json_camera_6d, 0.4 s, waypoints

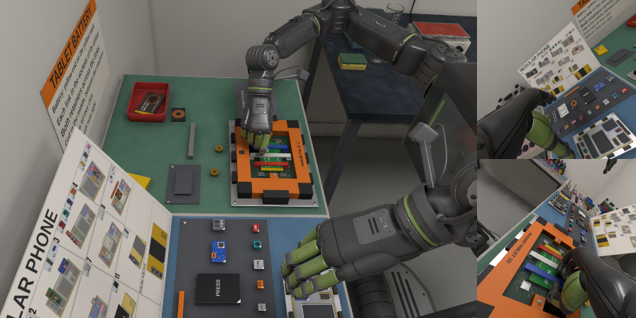R 60 -34 990, -4 70 72, -6 71 -70, 7, tips 17 31 107, 18 63 108, 6 44 71, -9 40 62, -21 39 57. L 127 146 511, -7 68 73, 100 2 7, 96, tips 15 12 123, 21 -106 124, 4 -106 125, -13 -107 122, -28 -104 102. Base. Camera 710, 7 -68 -73
{"right": {"position": [0.060, -0.034, 0.990], "rotation": [0.998, 0.068, -0.016, -0.060, 0.713, -0.698], "gripper": 0.007, "thumb": [0.017, 0.031, 0.107], "index": [0.018, 0.063, 0.108], "middle": [0.006, 0.044, 0.071], "ring": [-0.009, 0.040, 0.062], "little": [-0.021, 0.039, 0.057]}, "left": {"position": [0.127, 0.146, 0.511], "rotation": [-0.033, -0.731, 0.682, 0.997, 0.020, 0.071], "gripper": 0.096, "thumb": [0.015, 0.012, 0.123], "index": [0.021, -0.106, 0.124], "middle": [0.004, -0.106, 0.125], "ring": [-0.013, -0.107, 0.122], "little": [-0.028, -0.104, 0.102]}, "base": [0.000, 0.000, 0.000]}

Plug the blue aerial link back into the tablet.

{"right": {"position": [0.063, -0.034, 0.991], "rotation": [0.998, 0.057, -0.002, -0.042, 0.717, -0.696], "gripper": 0.001, "thumb": [0.017, 0.035, 0.107], "index": [0.018, 0.058, 0.108], "middle": [0.006, 0.044, 0.074], "ring": [-0.010, 0.040, 0.066], "little": [-0.021, 0.039, 0.059]}, "left": {"position": [0.127, 0.146, 0.511], "rotation": [-0.034, -0.730, 0.682, 0.997, 0.021, 0.071], "gripper": 0.096, "thumb": [0.015, 0.012, 0.123], "index": [0.021, -0.106, 0.124], "middle": [0.004, -0.106, 0.125], "ring": [-0.013, -0.107, 0.122], "little": [-0.028, -0.104, 0.102]}, "base": [0.000, 0.000, 0.000]}
